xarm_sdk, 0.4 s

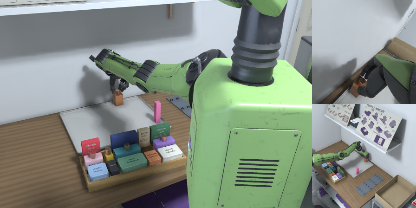R 393 -775 82, 17 -13 -98, -64 -77 0, 28, tips 15 25 124, 24 69 125, 6 68 126, -10 40 66. Base. Camera 185 410 662, 2 -88 -48, -100 -4 2
arm.set_servo_cartesian([392.8, -774.8, 82.1, -179.7, -12.2, -39.5])
arm.set_gripper_position(251)
arm.move_thumb(14.5, 25.1, 124.2)
arm.move_index(23.8, 68.5, 125.2)
arm.move_middle(6.4, 68.4, 125.6)
arm.move_ring(-10.1, 40.4, 66.1)
base.move(0.0, 0.0, 0.0)

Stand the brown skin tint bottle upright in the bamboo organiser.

arm.set_servo_cartesian([392.9, -775.1, 75.7, -179.7, -12.3, -39.5])
arm.set_gripper_position(250)
arm.move_thumb(14.7, 25.0, 124.2)
arm.move_index(23.8, 68.3, 125.2)
arm.move_middle(6.4, 68.5, 125.6)
arm.move_ring(-10.1, 40.4, 66.2)
base.move(-0.2, 0.0, 0.0)
